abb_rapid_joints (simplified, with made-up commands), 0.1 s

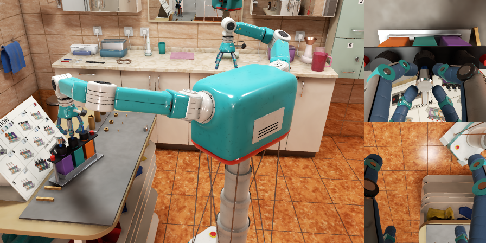R joints 86 76 -54 112 -69 105 149, 391 -299 319, 0 0 -100, 0 100 0, 126, tips 0 -73 123, 72 0 123, 0 72 123, -72 0 123. L joints 87 94 -95 80 -73 82 159, 432 584 201, -1 1 -100, -92 39 1, 32, tips 0 23 123, 22 0 123, 0 -23 123, -23 0 123. Torso joints 494. Base. Camera -766 980 868, 68 -57 -47, -64 -77 0
T_ROB_R: MoveAbsJ [85.8,76.4,-54.5,112.0,-69.5,105.4,148.9], v10, fine, tool0;
T_ROB_R: g_MoveTo 126.1;
T_ROB_R: Set_thumb [0.0,-72.6,123.2];
T_ROB_R: Set_index [72.4,0.0,123.3];
T_ROB_R: Set_middle [0.0,72.4,123.3];
T_ROB_R: Set_ring [-72.4,0.0,123.3];
T_ROB_L: MoveAbsJ [87.3,93.6,-94.6,80.4,-72.6,81.5,159.1], v10, fine, tool0;
T_ROB_L: g_MoveTo 32.4;
T_ROB_L: Set_thumb [0.0,22.6,122.9];
T_ROB_L: Set_index [22.4,0.0,122.9];
T_ROB_L: Set_middle [0.0,-23.2,123.3];
T_ROB_L: Set_ring [-22.8,0.0,123.3];
Set_torso [494.3];
Set_base [0.0,0.0,0.0];

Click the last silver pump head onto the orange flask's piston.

T_ROB_R: Set_index [72.3,0.0,123.3];
T_ROB_R: Set_ring [-72.3,0.0,123.3];
T_ROB_L: MoveAbsJ [87.8,93.6,-94.3,80.1,-72.6,82.3,159.0], v20, fine, tool0;
T_ROB_L: g_MoveTo 33.1;
T_ROB_L: Set_thumb [0.0,22.9,122.9];
T_ROB_L: Set_index [23.5,0.0,122.9];
T_ROB_L: Set_middle [0.0,-24.1,123.2];
T_ROB_L: Set_ring [-23.7,0.0,123.3];
Set_base [-0.3,0.0,0.0];
